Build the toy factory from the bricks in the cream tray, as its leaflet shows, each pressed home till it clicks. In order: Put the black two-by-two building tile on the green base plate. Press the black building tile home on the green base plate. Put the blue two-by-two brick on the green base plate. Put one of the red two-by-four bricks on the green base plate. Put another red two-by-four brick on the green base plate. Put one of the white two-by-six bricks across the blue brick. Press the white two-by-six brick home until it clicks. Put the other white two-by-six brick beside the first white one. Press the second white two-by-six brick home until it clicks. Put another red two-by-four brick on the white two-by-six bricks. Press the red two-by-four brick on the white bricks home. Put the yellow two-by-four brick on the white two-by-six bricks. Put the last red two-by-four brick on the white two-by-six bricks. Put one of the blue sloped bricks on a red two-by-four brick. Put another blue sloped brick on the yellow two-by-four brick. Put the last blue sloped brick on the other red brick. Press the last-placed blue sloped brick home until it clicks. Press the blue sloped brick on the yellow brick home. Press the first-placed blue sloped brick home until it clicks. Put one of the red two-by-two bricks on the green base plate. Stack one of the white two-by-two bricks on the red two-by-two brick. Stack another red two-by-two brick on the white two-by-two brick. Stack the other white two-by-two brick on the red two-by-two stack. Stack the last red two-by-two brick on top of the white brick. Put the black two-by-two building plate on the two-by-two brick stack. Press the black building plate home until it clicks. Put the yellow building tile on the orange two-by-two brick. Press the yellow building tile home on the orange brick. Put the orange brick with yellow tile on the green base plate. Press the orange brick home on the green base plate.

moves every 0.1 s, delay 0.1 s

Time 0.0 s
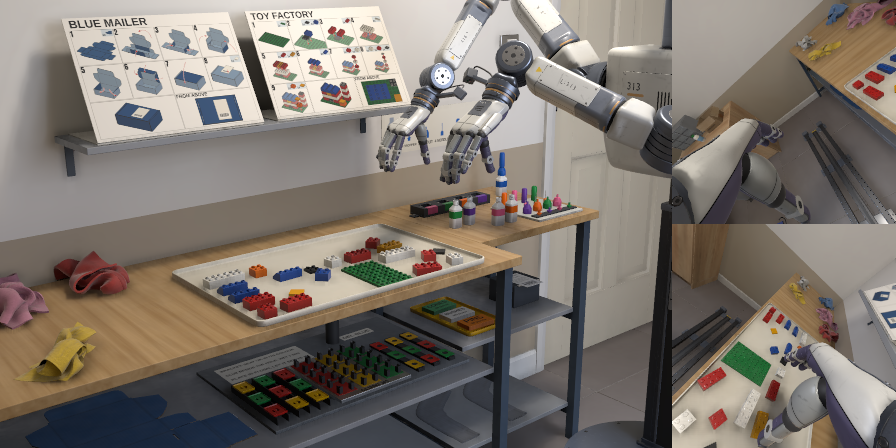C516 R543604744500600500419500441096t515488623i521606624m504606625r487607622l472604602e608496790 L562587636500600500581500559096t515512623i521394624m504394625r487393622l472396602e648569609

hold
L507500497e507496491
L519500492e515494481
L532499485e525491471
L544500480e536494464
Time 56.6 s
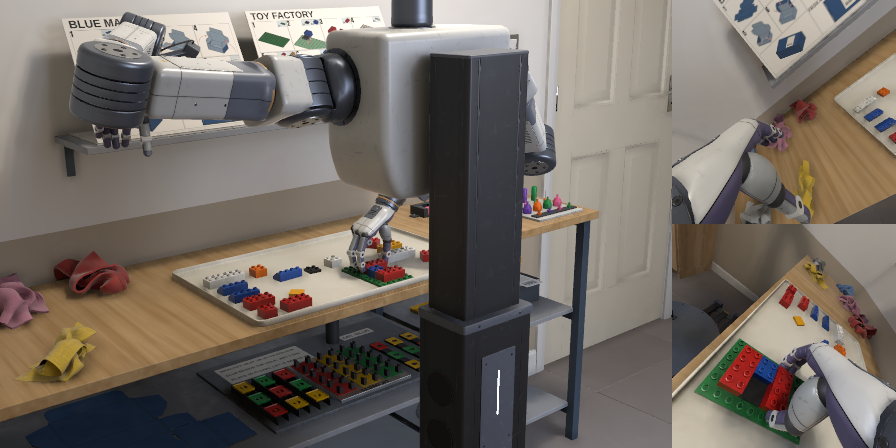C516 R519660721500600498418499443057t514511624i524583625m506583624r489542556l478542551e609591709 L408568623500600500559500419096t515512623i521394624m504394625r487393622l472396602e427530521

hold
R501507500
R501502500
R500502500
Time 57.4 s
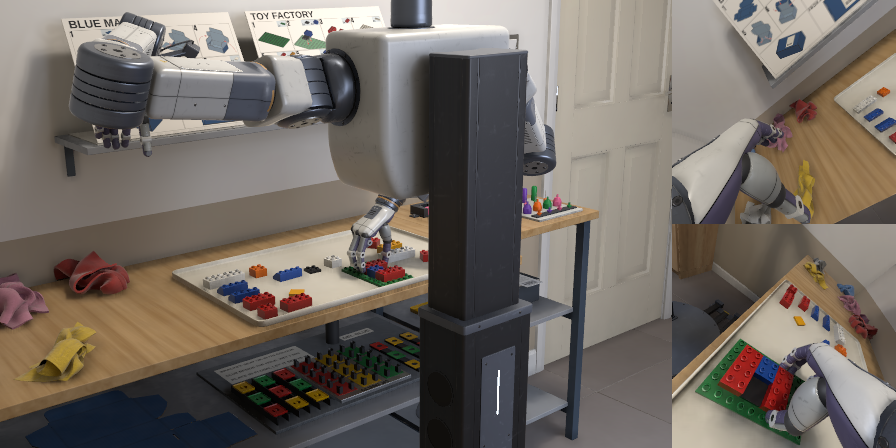C516 R519659721500600498418499443057t514511624i524583625m506583625r489542556l478542551e610591709 L407568623500600500559500419096t515512623i521394624m504394625r487393622l472396602e427530521

R500501500t501512499i499495500m500495499
R500500500t500499500i500501500m500501500
R500499500t500497500i501503500m500503500
R500491500t500495500i500505500m500504500
R500483500t501487499i500512500m500512500r500500503l501499504
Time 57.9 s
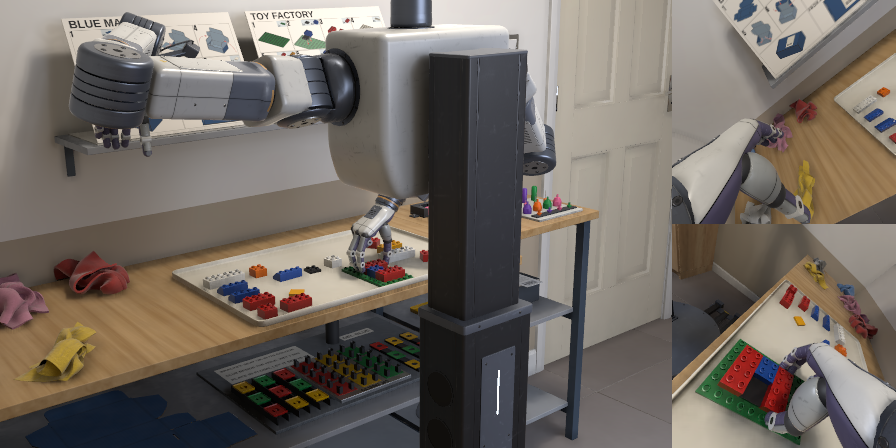C516 R519658721501600498418500443064t514507624i524587625m506587625r489542556l478542551e610590709 L407568623500600500559500419096t515512623i521394624m504394625r487393622l472396602e427530521

R500482500t501491500i500508500m500509501r500499504l500499503
R500488500t501496500i500502500m500502501r501498507l501498506e502492505
R500494500t500502500i500497500m500497500r500499504l500500503
Rr500501503l500500503
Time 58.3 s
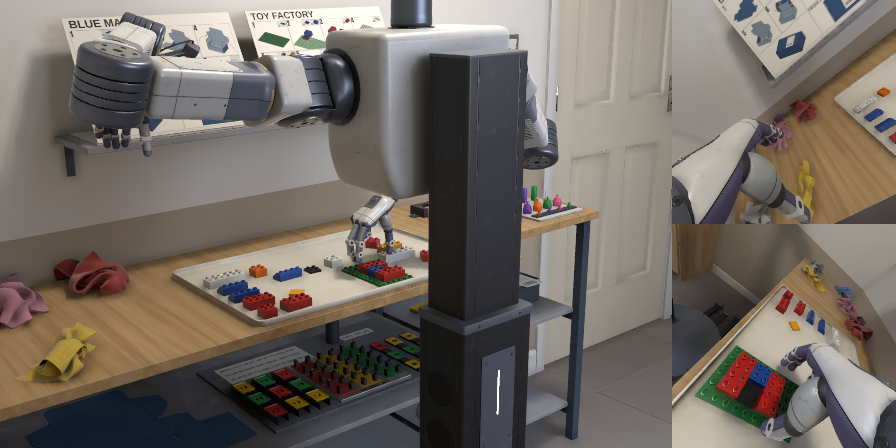C516 R519652721501600498418500443079t515500624i524593626m506593625r490541563l478540556e611587711 L407568623500600500559500419096t515512623i521394624m504394625r487393622l472396602e427530521

Rr500500502l500500502
Rr500499503
R498499500500501500500t500507500i500495500m500494500l501499502
R488497499500504500500t500513500i500489500m500488500
R475495497500509500500i500489500m500489500
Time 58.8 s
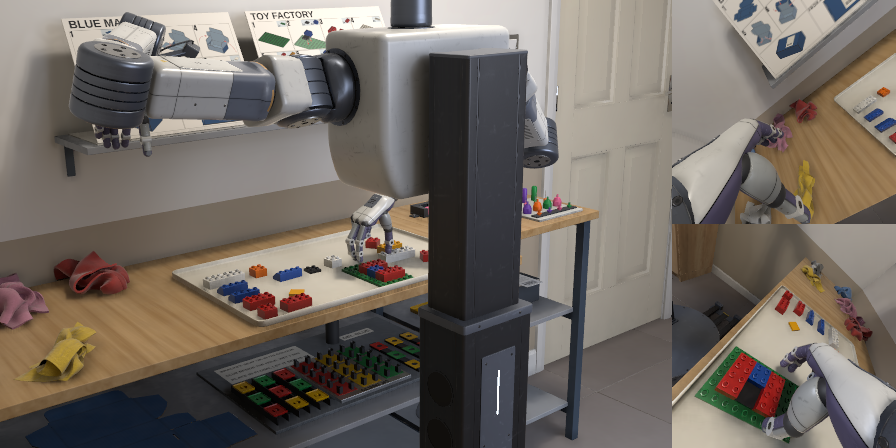C516 R519652720501600498417500444069t515505624i524589626m506589625r490540566l478539559e610588711 L407568623500600500559500419096t515512623i521394624m504394625r487393622l472396602e427530521

R460496494500516500500t500510500i499496500m500496500r500500499
R449499493500522500500t500502500i500497500m500498500r500500501
R444500492501526500500t501511499i499493499m500494499r500500499l500500499
R442500492501529500500t500499500i500499500m500499500r500500501l501500500
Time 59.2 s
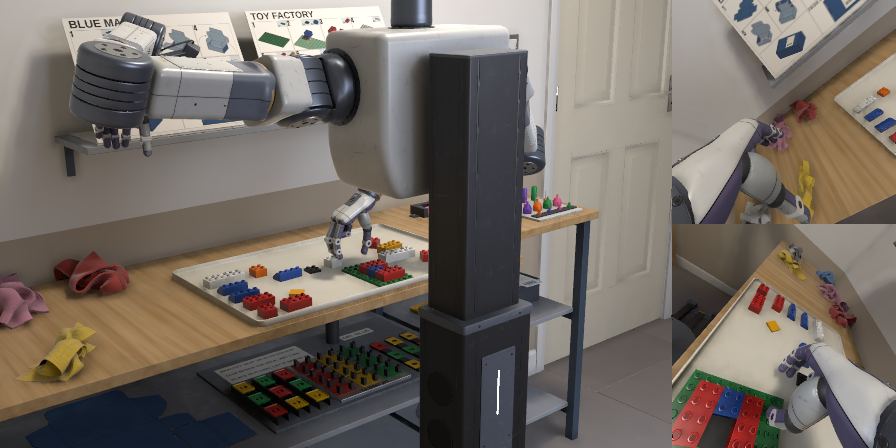C516 R501651718501600498406500467050t515515624i524580626m506581625r490540566l479539559e599594711 L407568623500600500559500419096t515512623i521394624m504394625r487393622l472396602e427530521

R441499492501531500500i500501500
R441500492501533500500l500500501
R441500491501534500500
R440500491501533500500
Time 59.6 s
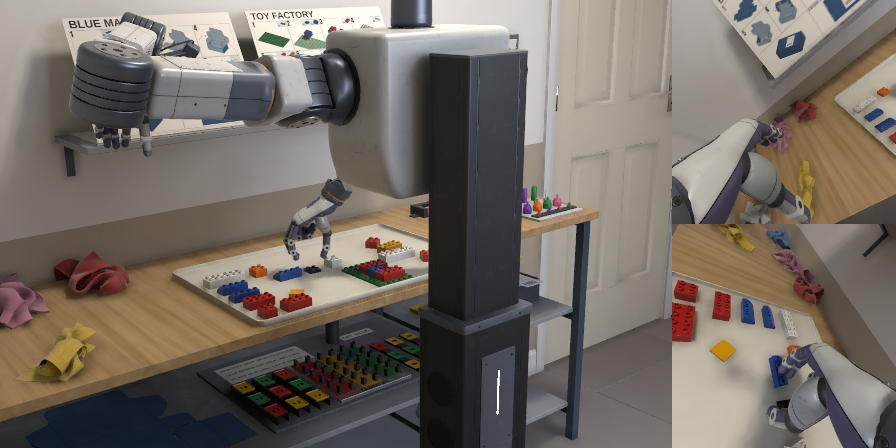C516 R476651715500600498401501512050t515515624i524580625m506580625r490540566l479539560e578605705 L407568623500600500559500419096t515512623i521394624m504394625r487393622l472396602e427530521

R440500492502532500500
R441500492502532500500
R442500492501530500500
R445501492501527500500
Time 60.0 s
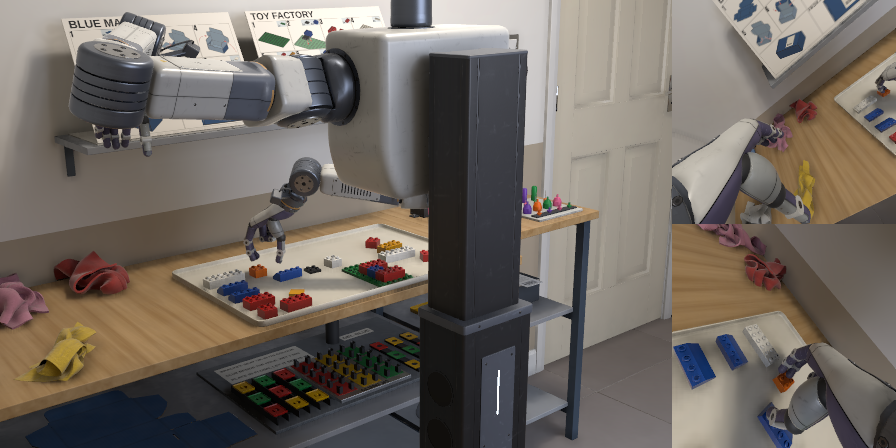C516 R451651712500600499417500555051t515514624i524580625m506580625r490540567l478539560e550610692 L407568623500600500559500419096t515512623i521394624m504394625r487393622l472396602e427530521

R453503493501521499500e443484481
R464506495501516499500e456478494
R478509498501510500500e473483499
R490511499501505500500e487491499
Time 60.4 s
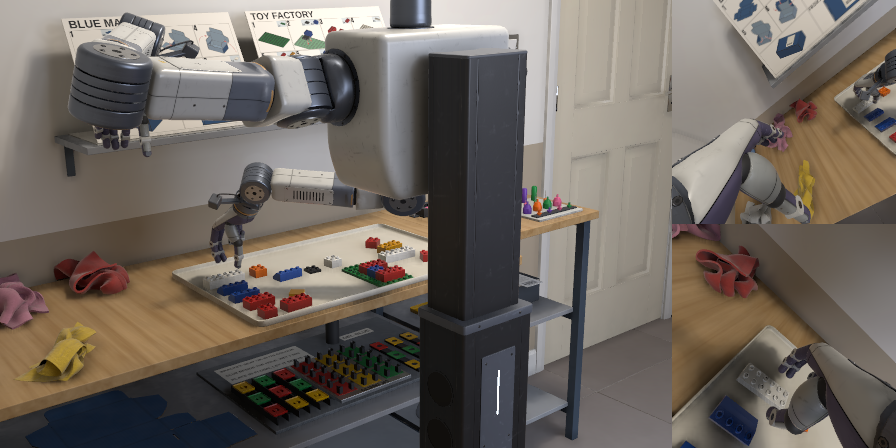C516 R432652710500600499436501577051t515514624i524580625m506580625r490540567l478539560e531603687 L407568623500600500559500419096t515512623i521394624m504394625r487393622l472396602e427530521

R497508500e495497500
Re499499500
hold
hold
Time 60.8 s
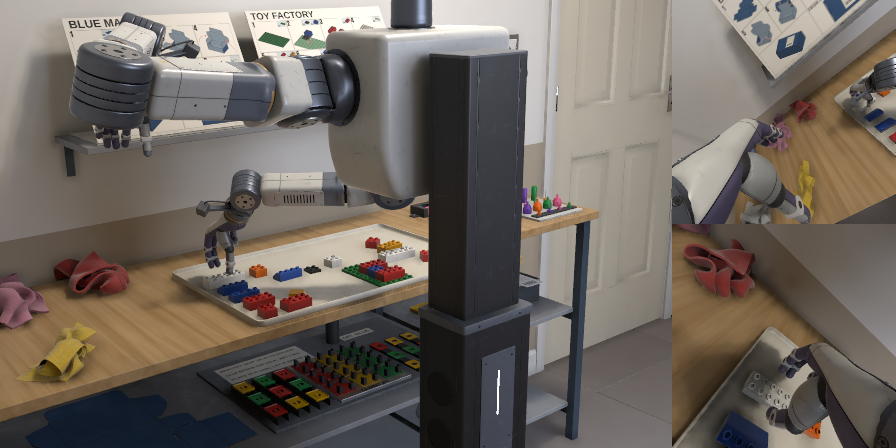C516 R431655710500600500438500578051t515514624i524580625m506580625r490540567l478539560e529602687 L407568623500600500559500419096t515512623i521394624m504394625r487393622l472396602e427530521

R501510500t500506500i500495500m500495500e501499502
R502518500e500497504
R502517500i500495500m500495500e500496505
R501509500t500504500i500495500m500495500e499497504
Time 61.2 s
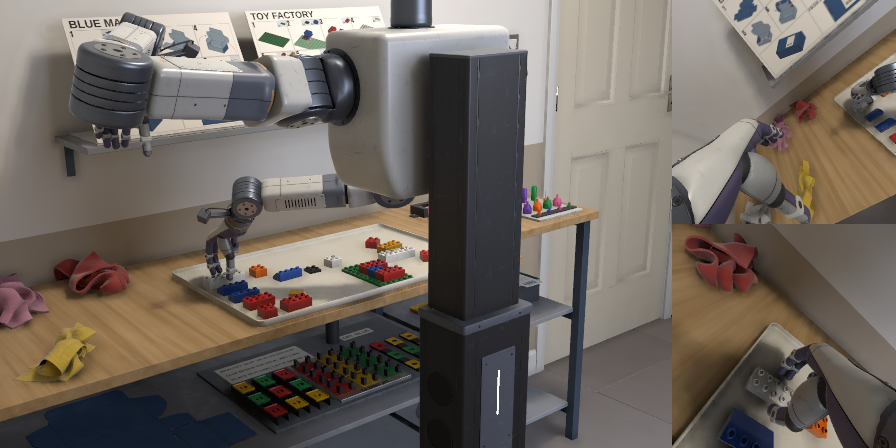C516 R431660709500600500438500578041t515519624i524575625m506575625r490540567l478539560e529601688 L407568623500600500559500419096t515512623i521394624m504394625r487393622l472396602e427530521

Rt500503500i500495500m500495500e499499502
R500501500t500503500i500495500m500495500
Rt500503500i500495500m500495500
Rt500504500i500495500m500495500
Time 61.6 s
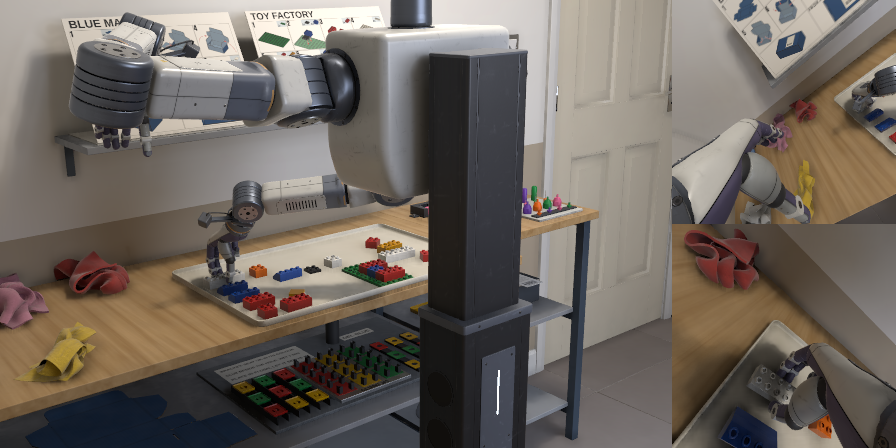C516 R431661710500600500438500578031t515523624i524569625m506569625r490540567l478539560e529600689 L407568623500600500559500419096t515512623i521394624m504394625r487393622l472396602e427530521

Rt500504500i500495500m500495500
Rt500504499i500498499m500498499r500500499
Rt501514497i499494498m500495498r500500497l501500498
Rt502523493i499490497m499491496l501500497
R500499500t502525492i498488496m499489495r500500497
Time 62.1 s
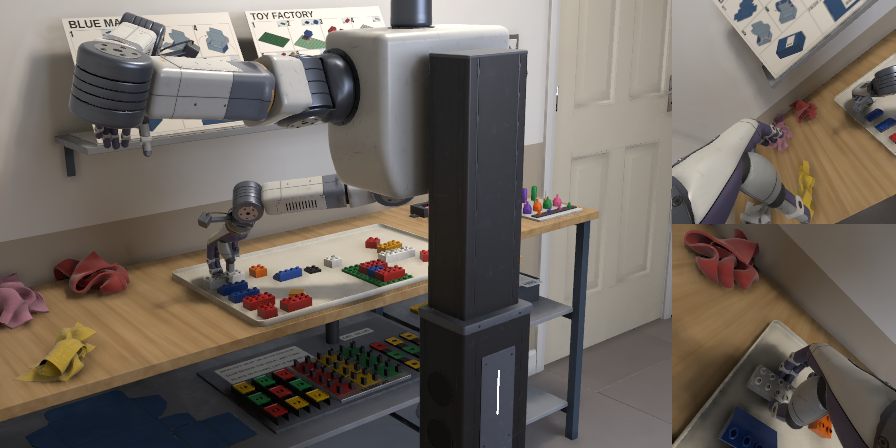C516 R431661710500600500438500578027t515525624i524567625m507567625r490540565l479539559e529600689 L407568623500600500559500419096t515512623i521394624m504394625r487393622l472396602e427530521

R501496500t502525492i498486496m499487495r500500497l501500497e500496507
R504487501500499500500r500500497e506491519
R511478501500495500500r500500497l501500498e515492526
R529476502500487500500m500488496r500500497l500500498e537500533
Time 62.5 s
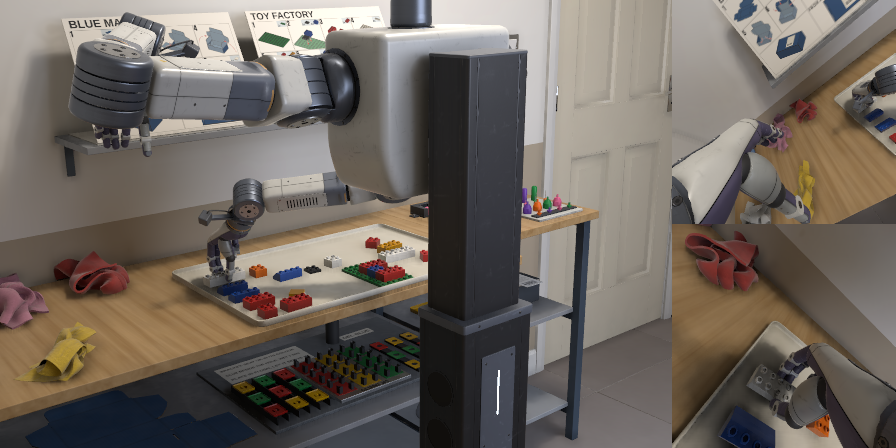C516 R432657710500600500437500577026t515525624i523566625m506566625r490540561l479539555e532598695 L407568623500600500559500419096t515512623i521394624m504394625r487393622l472396602e427530521

R547480502500479500500e558503538
R559488502499473500500r500501497l500501498e569504535
R562494502499470500500
R562498502500468499500
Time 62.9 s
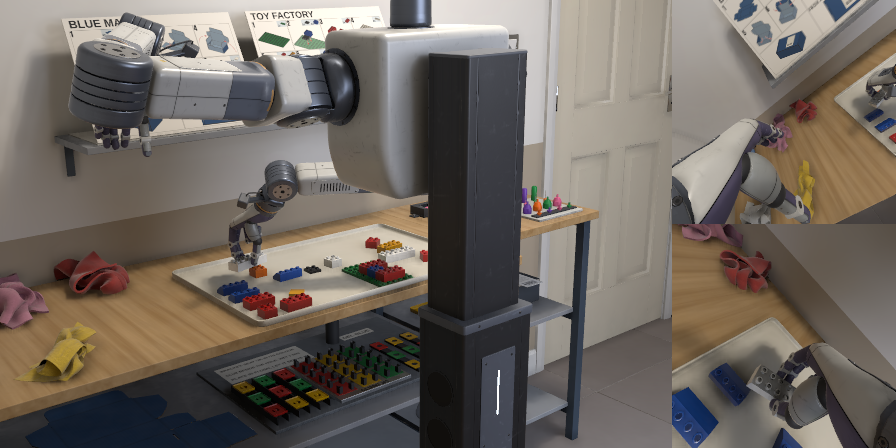C516 R452650710500600500416500554026t515525624i523566625m506566625r490540558l479540553e560599709 L407568623500600500559500419096t515512623i521394624m504394625r487393622l472396602e428530521

R562500502500466499500r500501499l500501499
R562501502499465500500
R563500503499466500500
R563499503499466500500r499501499l500501499
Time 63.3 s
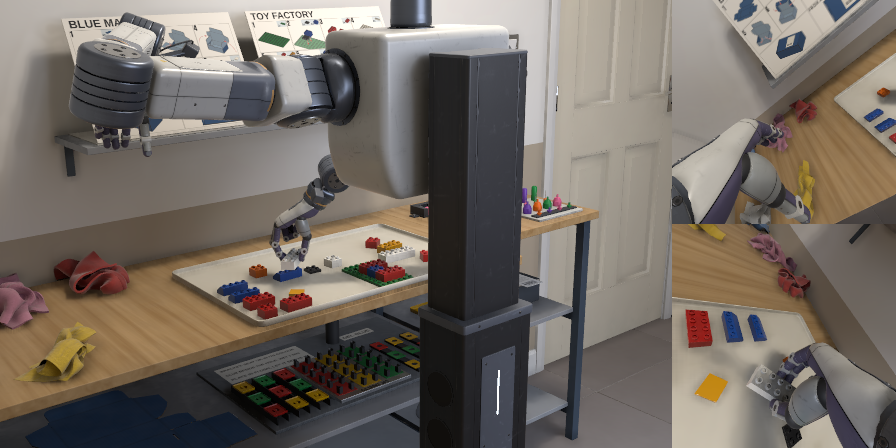C516 R479650710500600501400500507026t515525624i523566625m506566625r490541557l479541552e587588719 L407568623500600500559500419096t515512623i521394624m504394625r487393622l472396602e428530521

R562500503499467500500
R561500504499469500500
R558500503499472500500
R551501503499477500500
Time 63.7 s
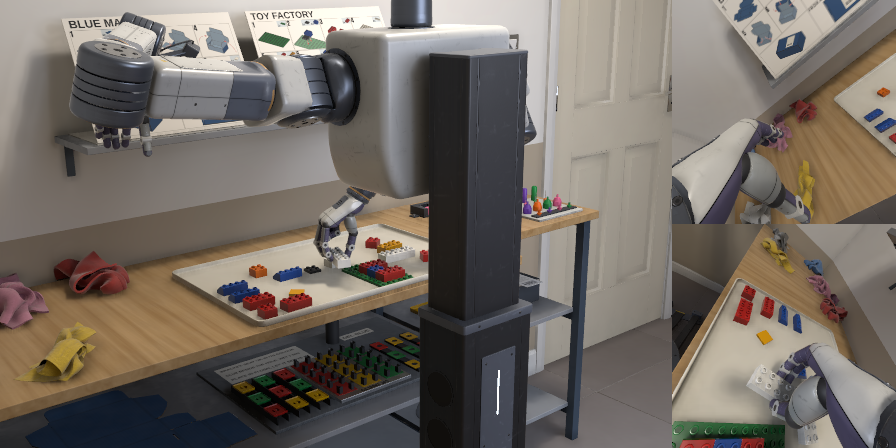C516 R505650711500600500407500462026t515525624i523566625m506566625r490542556l478542551e605574721 L407568623500600500559500419096t515512623i521394624m504394625r487393622l472396602e428530521

R541503502499482500500
R526507502500489500500
R514509501500494500500
R505507501
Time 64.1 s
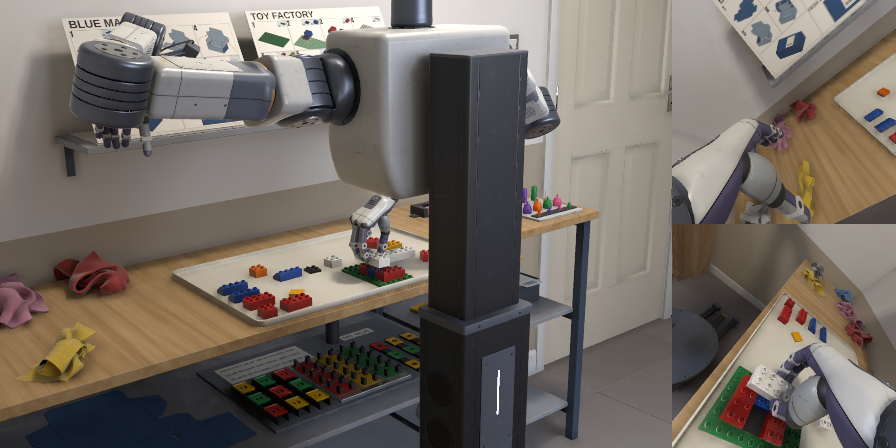C516 R520652711500600500418500442026t515525624i523566625m506566625r490542556l478542551e612572719 L408568623500600500559500419096t515512623i521394624m504394625r487393622l472396602e427530521

hold
hold
hold
R500502500
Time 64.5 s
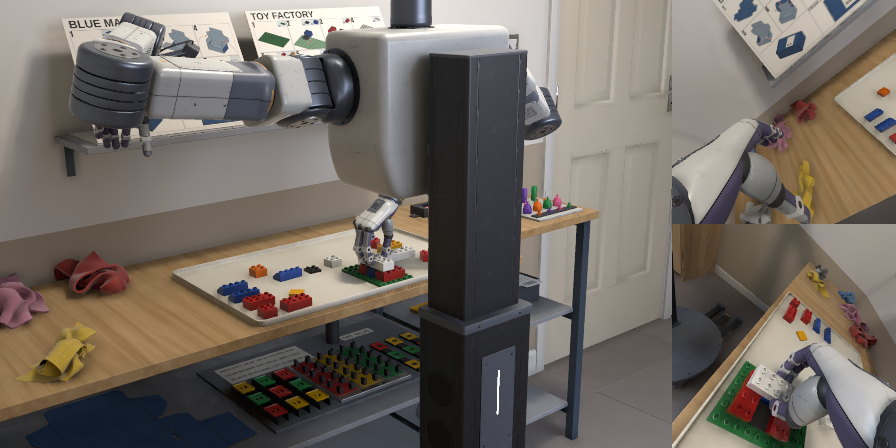C516 R521653711500600500419500441026t515525624i523566625m506566625r490542556l478542551e612572719 L407568623500600500559500419096t515512623i521394624m504394625r487393622l472396602e427530521

R500504500501500501500
R500504500
R500502499
hold
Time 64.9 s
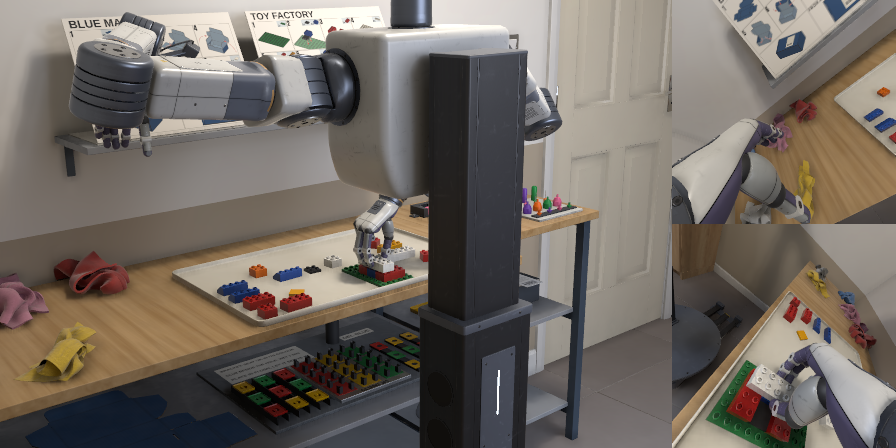C516 R521654711499600501419500442026t515525624i523566625m506566625r490542556l478542551e613572719 L407568623500600500559500419096t515512623i521394624m504394625r487393622l472396602e427530521

R501502498
hold
R502503500
hold
R501503501
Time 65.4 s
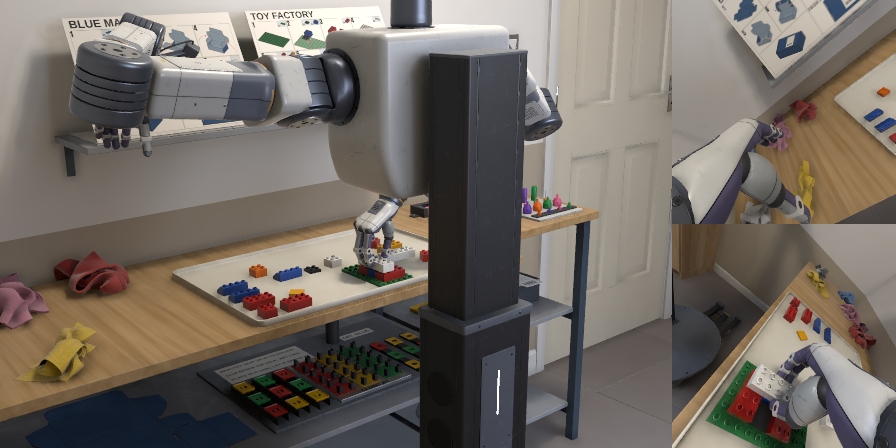C516 R521654711498600501419499441026t515525624i523566625m506566625r490542556l478542551e613572719 L407568623500600500559500419096t515512623i521394624m504394625r487393622l472396602e427530521

hold
R501504500
R501508500
R501510500
R501506500
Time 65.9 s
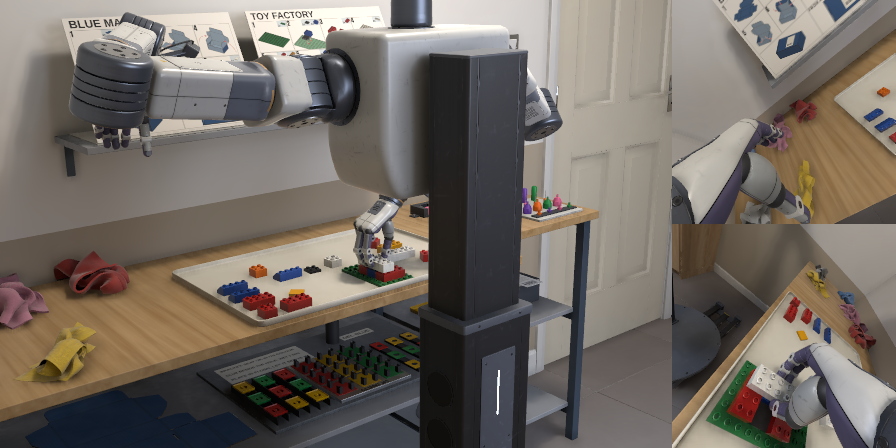C516 R520654711498600501419499442026t515525624i523566625m506566625r490542556l478542551e612573719 L408568623500600500559500419096t515512623i521394624m504394625r487393622l472396602e427530521

R501503500
R501503500
hold
R501503500
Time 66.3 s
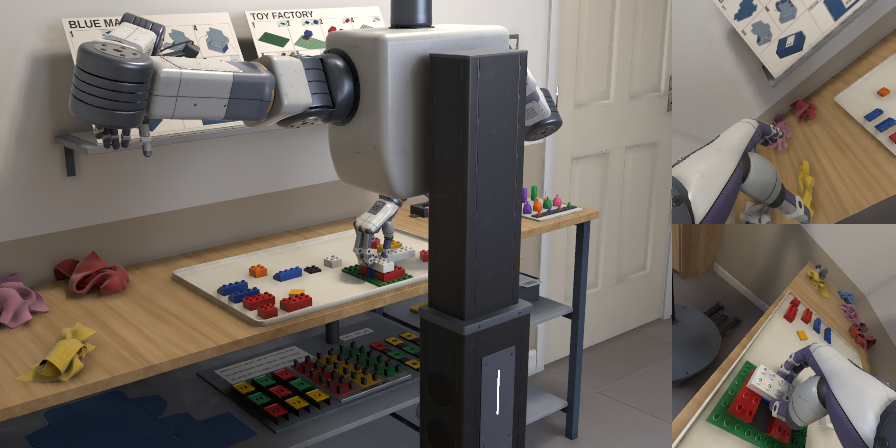C516 R521654711499600501419499441026t515525624i523566625m506566625r490542556l478542551e613573719 L407568623500600500559500419096t515512623i521394624m504394625r487393622l472396602e427530521

hold
hold
R501502500
R501500500
R501501499
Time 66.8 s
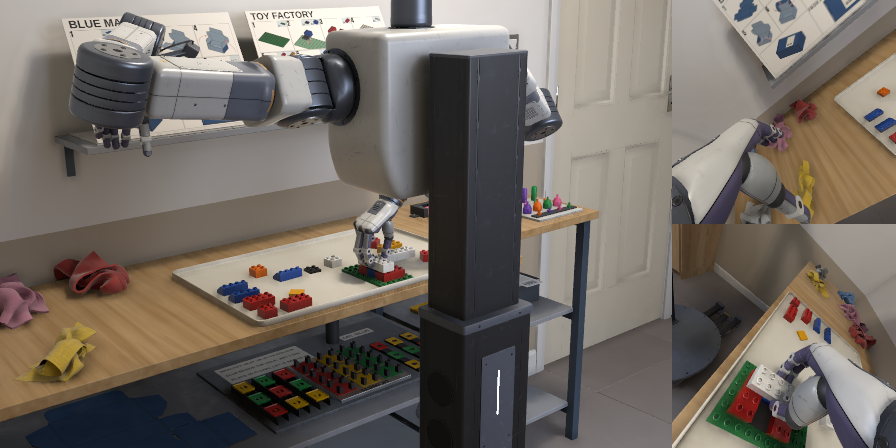C516 R521654711499600501419499441026t515525624i523566625m506566625r490542556l478542551e613573719 L407568623500600500559500419096t515512623i521394624m504394625r487393622l472396602e427530521

R501501499500501500500
R502501499
R502501500500500500500
hold
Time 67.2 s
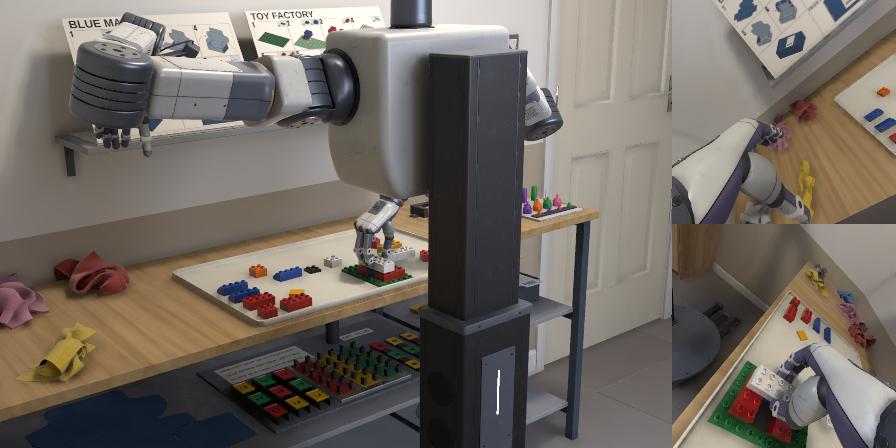C516 R521654711499600501418499442026t514525624i523566625m506566625r490542556l478542551e613572719 L407568623500600500559500419096t515512623i521394624m504394625r487393622l472396602e427530521

R501501502
R500502502
hold
R499502501
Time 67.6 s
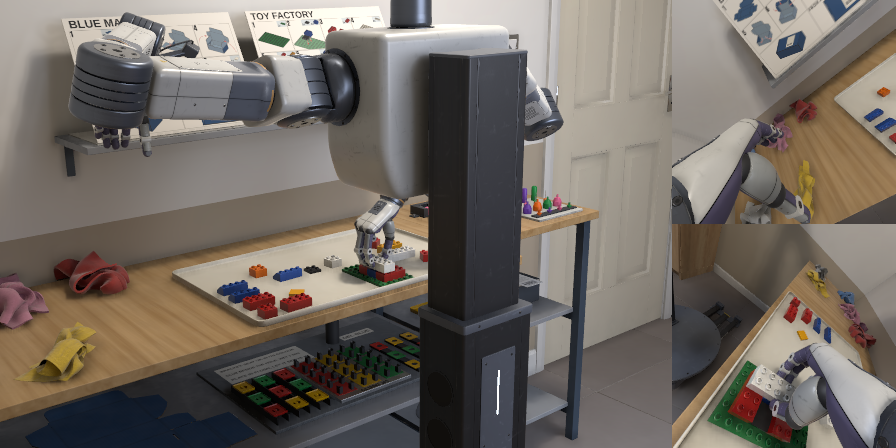C516 R521654711499600501419499442026t515525624i523566625m506566625r490542556l478542551e613573719 L407568623500600500559500419096t515512623i521394624m504394625r487393622l472396602e427530521

R500503500
R500506500
R500508500
R500505500
R500501500
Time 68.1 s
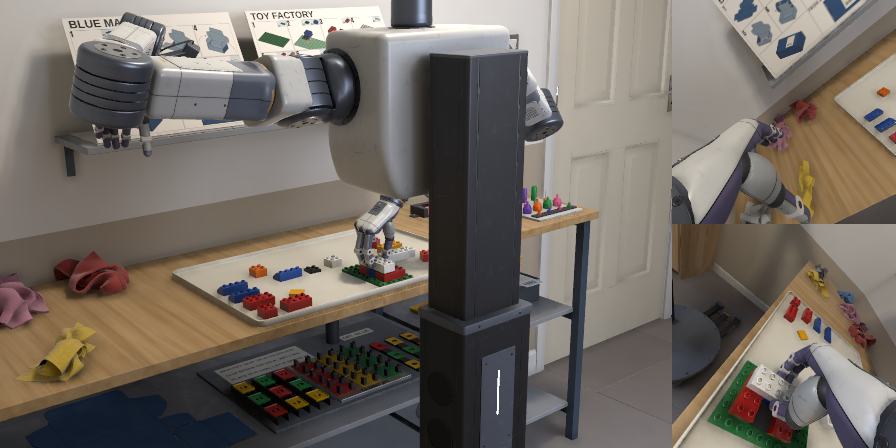C516 R521654711498600501419499442026t515525624i523566625m506566625r490542556l478542551e613573719 L408568623500600500559500419096t515512623i521394624m504394625r487393622l472396602e427530521

hold
hold
R500501500
hold
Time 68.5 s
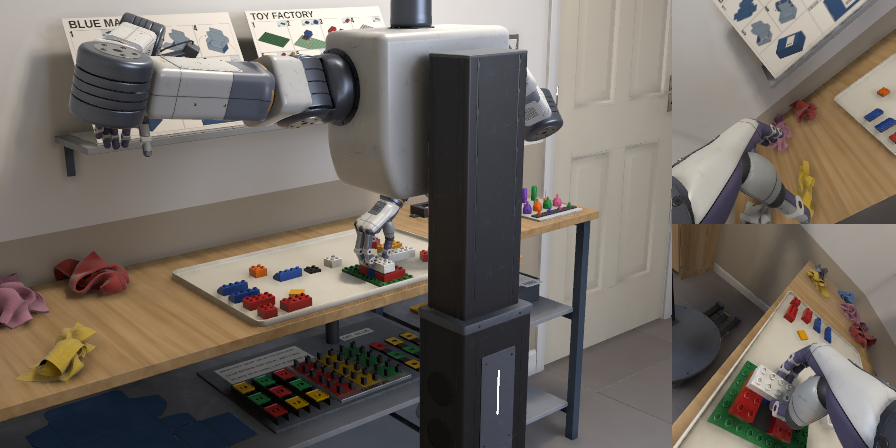C516 R521654711499600501419499442026t515525624i523566625m506566625r490542556l478542551e613573719 L407568623500600500559500419096t515512623i521394624m504394625r487393622l472396602e427530521

Rt502519495i499490498m500491497r500501500
Rt501507499i500497499m500497499
R500500500t500499500i500501500m500501500r500499500
Rt500497500i500503500m500503500r500499500
R500498500t500495500i500505500m500505500
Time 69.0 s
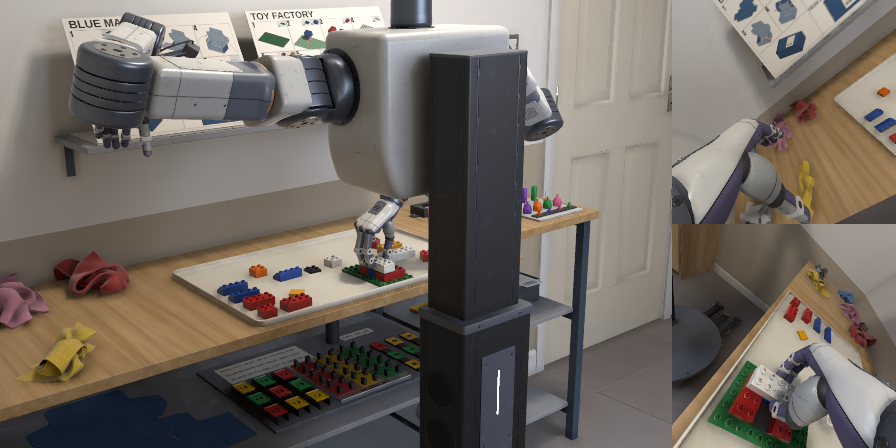C516 R521654711499600501419499442030t515523624i524568625m507568625r490542556l478542551e613573719 L407568623500600500559500419096t515512623i521394624m504394625r487393622l472396602e427530521

R498489499t500484500i500518500m500518500r500500503l500498504
R495480497t500487500i500515500m500515500r500499503l500499503e500490504
R487481492500500499500r500499507l501498505
R481489487499500499500t500498500l500500503
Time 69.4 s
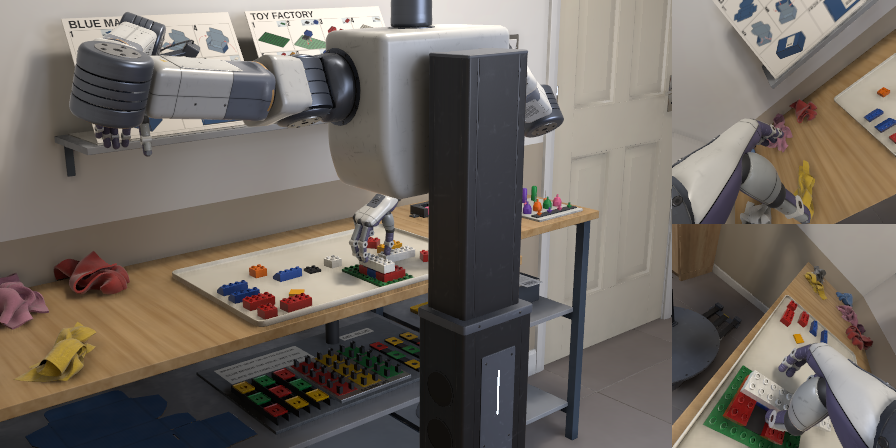C516 R519648710499600501419500442060t514509624i524584625m507584625r490540560l478540555e612570720 L407568623500600500559500419096t515512623i521394624m504394625r487393622l472396602e427530521

R482497488l500500503
R488503492r500500502l500500502
R495508497r500500502
R499511498r500500502l501500501
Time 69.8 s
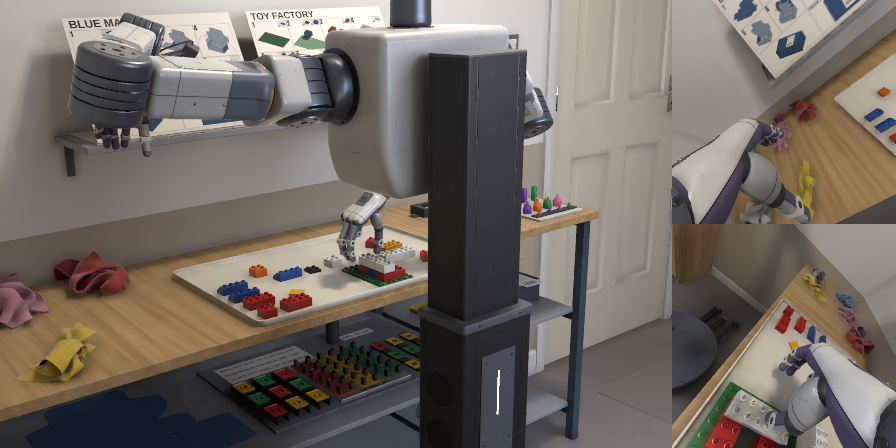C516 R513649706500600500419500442060t514509624i524584625m507584625r490540565l478540558e608573721 L407568623500600500559500419096t515512623i521394624m504394625r487393622l472396602e427530521

R501515500l501500501
R500518500
R501523500500500499500
R502527500t499504501l500499501
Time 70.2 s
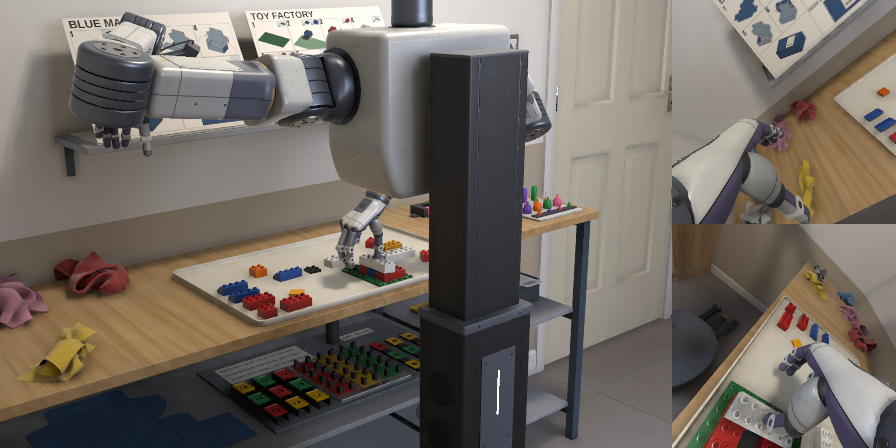C516 R512651706501600502418502442065t516504624i524584625m507584625r490540566l479540559e606575721 L408568622500600500559500419096t515512623i521394624m504394625r487393622l472396602e428529521

R504529501t499506501
R506528502t498507501
R507528502t498509501
R507526502t497510501
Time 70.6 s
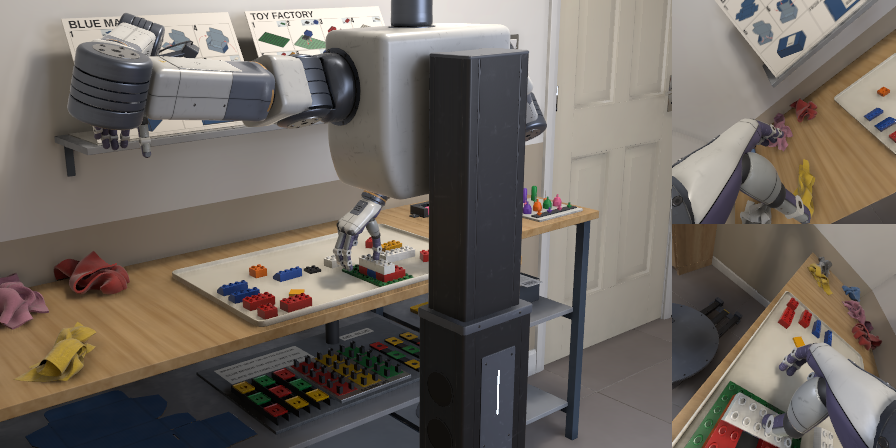C516 R512652706504600505418506443065t518505624i524584625m507584625r490540566l479539560e604575722 L407568622500600501559501419096t515512623i521394624m504394625r487393622l472396602e428529521

R507516501t496510501
R506504501t495510501
R504494501t496509501
R501487500
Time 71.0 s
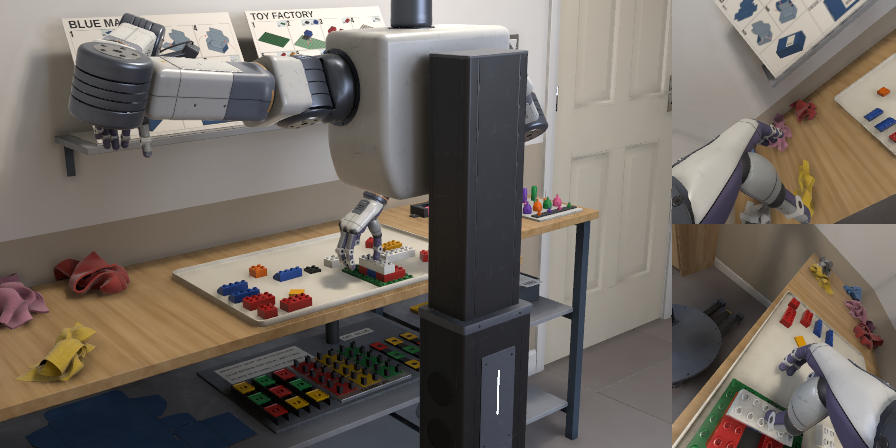C516 R513651706504600502418504442057t515513625i524584625m507584625r490540566l479539560e606574721 L407568624500600500559500419096t515512623i521394624m504394625r487393622l472396602e427530521

R500487498t498503500
Rt501497500
Rt502494500
hold
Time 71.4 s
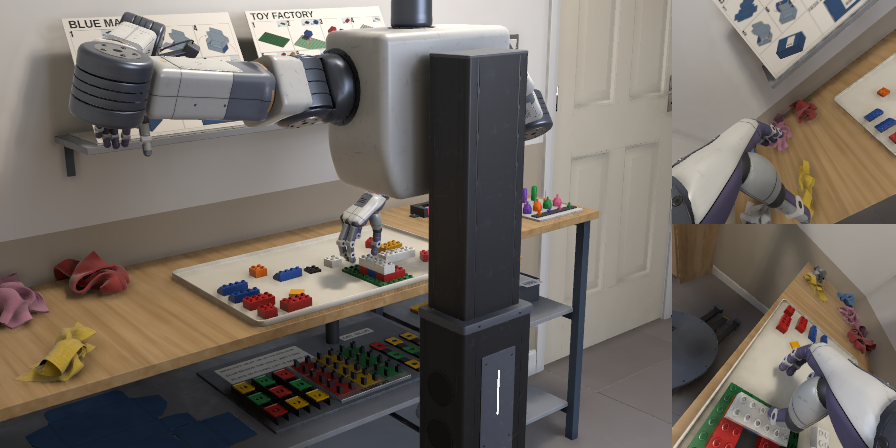C516 R513648705500600500419501442056t514513625i524584625m507584625r490540566l479539560e608573721 L407568623500600500559500419096t515512623i521394624m504394625r487393622l472396602e427530521

hold
Rt501498500
R502499504t501487500i500512500m500511500
R506496511t500478498i500522499m500522500
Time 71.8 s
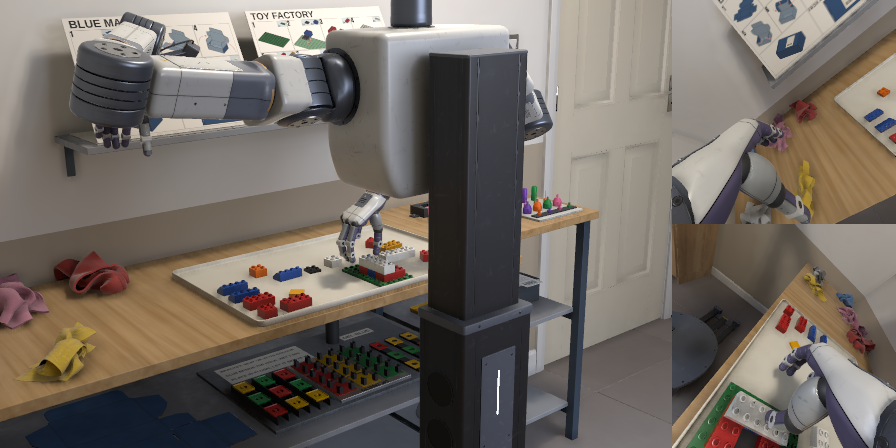C516 R514648706500600500419500442065t515507625i524587626m507587625r490540566l479539560e608573721 L407568623500600500559500419096t515512623i521394624m504394625r487393622l472396602e427530521

R511495523t500481498e508490501
R516498533e509489501
R520500541
R521500543
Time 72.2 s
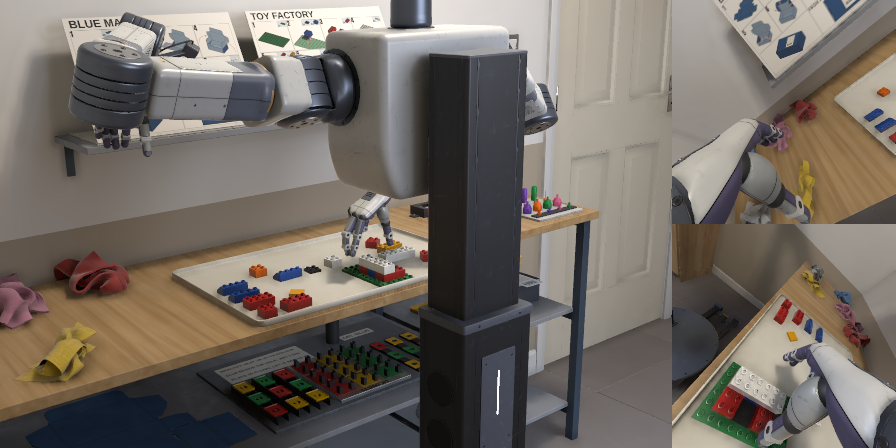C516 R520647719500600500419500442096t515488623i524605625m507606625r490540566l479539560e612569721 L407568623500600500559500419096t515512623i521394624m504394625r487393622l472396602e427530521

R522500544
R521501543
R521504542
R520507540
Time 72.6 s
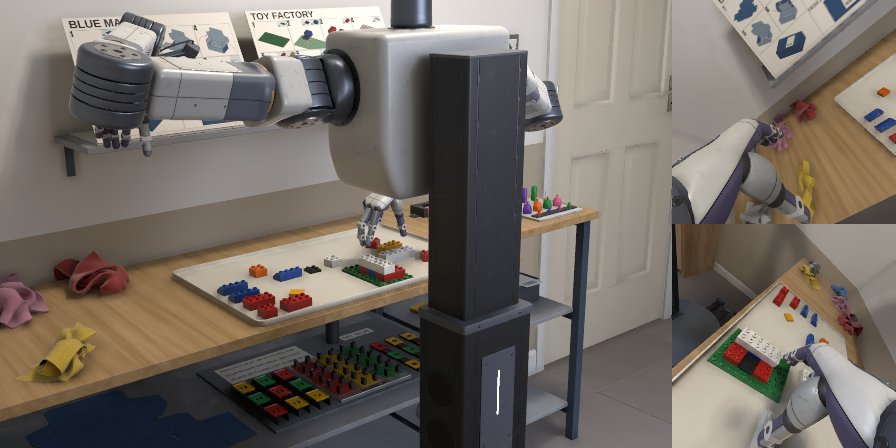C516 R529647738500600500418500442096t515488623i524605625m507606625r490540566l479539560e614568720 L407568623500600500559500419096t515512623i521394624m504394625r487393622l472396602e427530521

R517511533
R511514524
R506516514
R503514507
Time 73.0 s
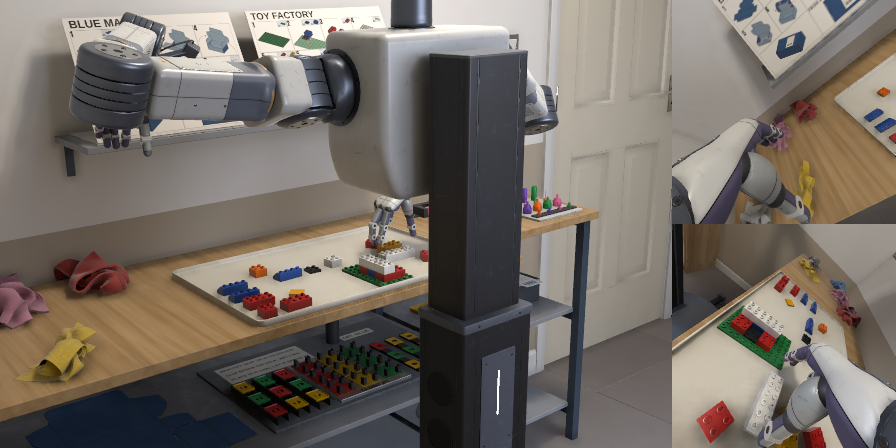C516 R535653748500600500419500442096t515488623i524605625m507606625r490540566l479539560e611571720 L407568623500600500559500419096t515512623i521394624m504394625r487393622l472396602e427530521

R501509501e496501501
R501504500500501500500
R500501500
hold
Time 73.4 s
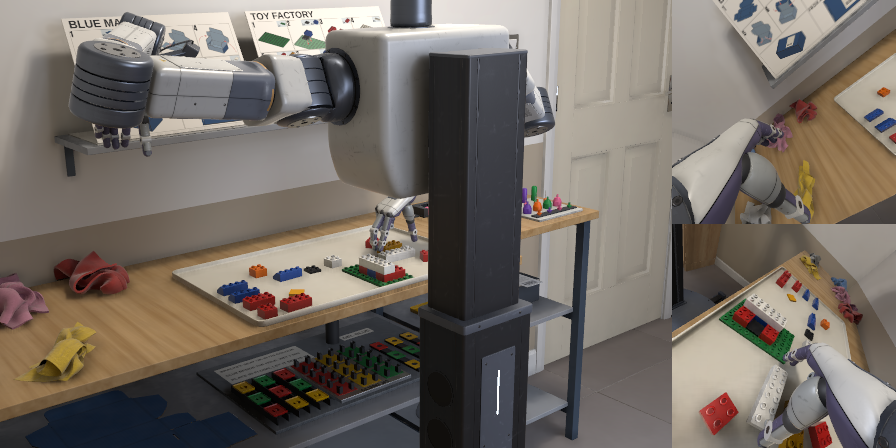C516 R535655749500600500418500443096t515488623i524605625m507606625r490540566l479539560e610572721 L407568623500600500559500419096t515512623i521394624m504394625r487393622l472396602e427530521

hold
Rt500494498i498505498m497507499
hold
Ri499505498
Ri500506498
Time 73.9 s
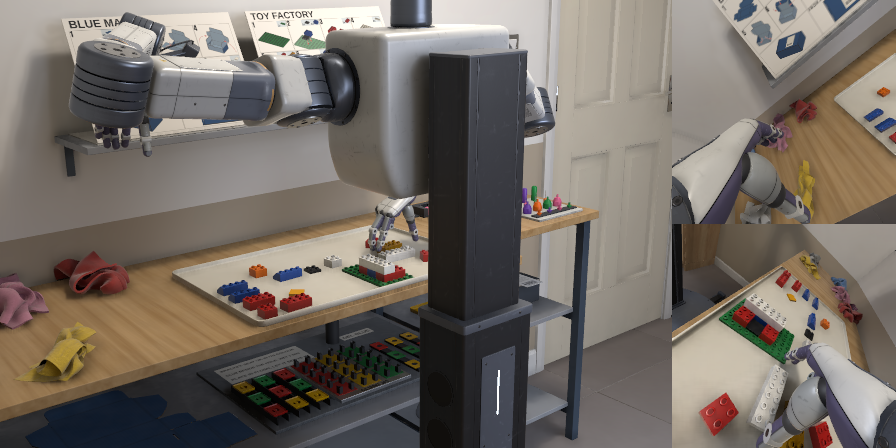C516 R535655749500600500418500443096t515483621i522610623m504613624r490540566l479539560e610572721 L407568623500600500559500419096t515512623i521394624m504394625r487393622l472396602e427530521

Ri500506498
Ri500505497
Ri500504498
Ri500502499
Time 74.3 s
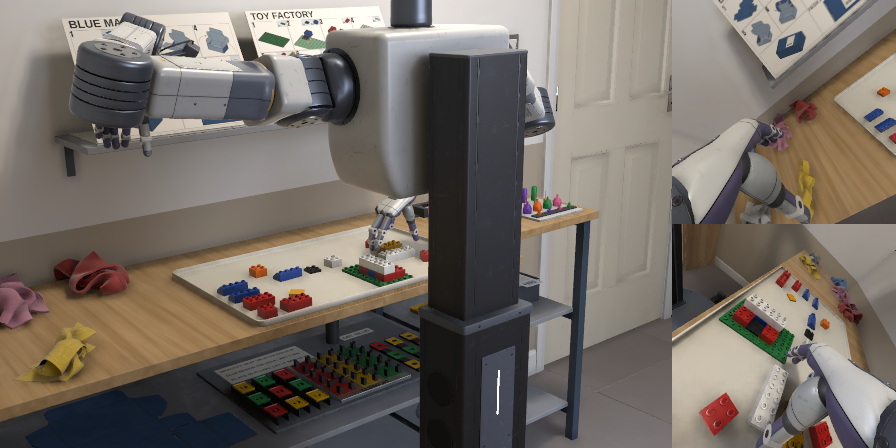C516 R535655749500600500418500443096t515482621i522617619m504613624r490540566l479539560e610572721 L407568623500600500559500419096t515512623i521394624m504394625r487393622l472396602e427530521

Ri500501500
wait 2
R500510500
R500518500
R500517500
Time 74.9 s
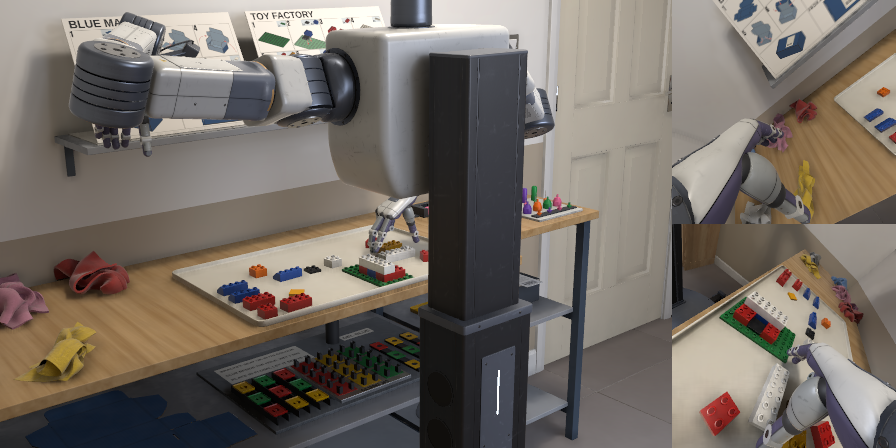C516 R535659749500600500418500443096t515482621i522617619m504613624r490540566l479539560e609574720 L407568623500600500559500419096t515512623i521394624m504394625r487393622l472396602e427530521

R500509500
hold
R500501499
hold
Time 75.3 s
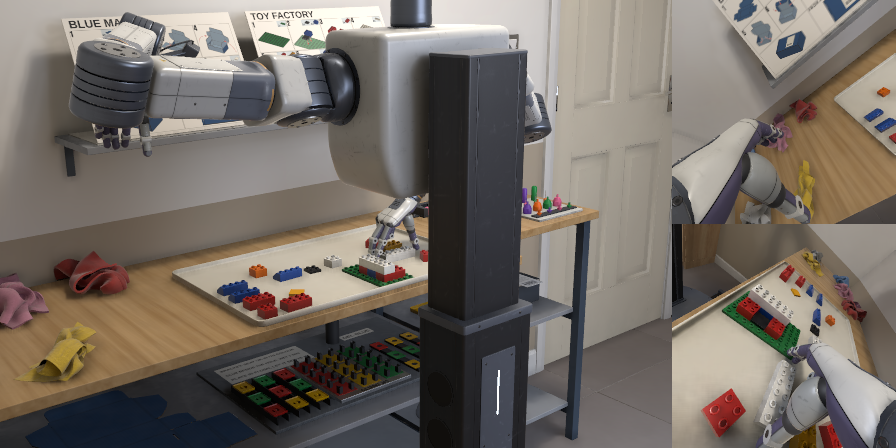C516 R535661749500600500418500443096t515482621i522617619m504613624r490540566l479539560e608575720 L407568623500600500559500419096t515512623i521394624m504394625r487393622l472396602e427530521

hold
Rt500510503i502484506m503488501
hold
Ri501484505
Rt500507502i500491501m500495500
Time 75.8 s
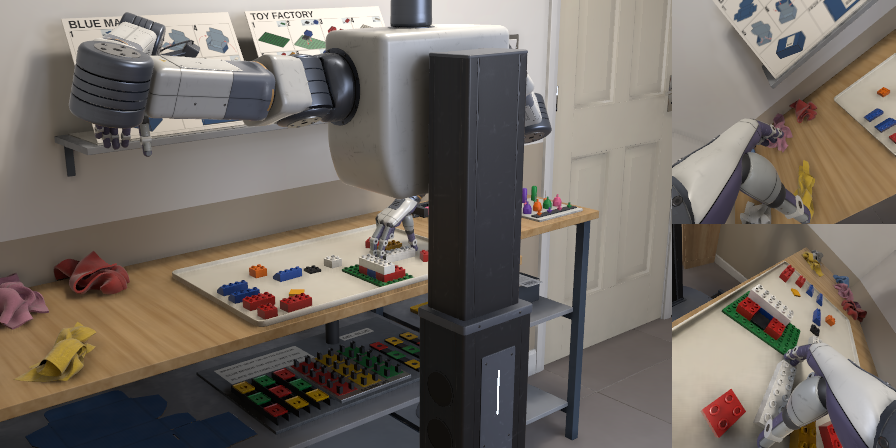C516 R535661749500600500418500443096t515489623i524603625m506602625r490540566l479539560e608575720 L407568623500600500559500419096t515512623i521394624m504394625r487393622l472396602e427530521

Rt500502501i500499500m500495500
Rm500499500
Rt500511503i499494502m500496501r500500499l500500499
Rt500522504i499488502m500491500r500500497l501500497
